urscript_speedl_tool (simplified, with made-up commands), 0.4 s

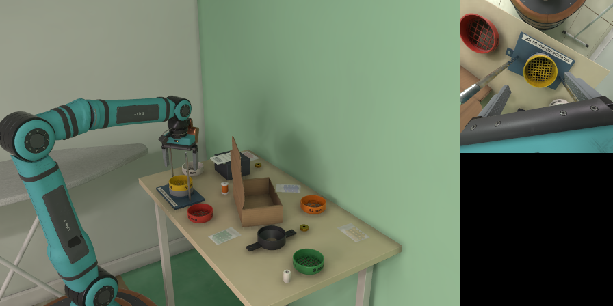R -209 737 1564, -1 100 -1, -93 0 36, 110. Camera 870, -1 41 91, 100 3 0

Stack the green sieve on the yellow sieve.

speedl(in_tool([0.132, -0.194, -0.061, 0.00, 0.01, -0.36]), a=5)
rq_move(0)
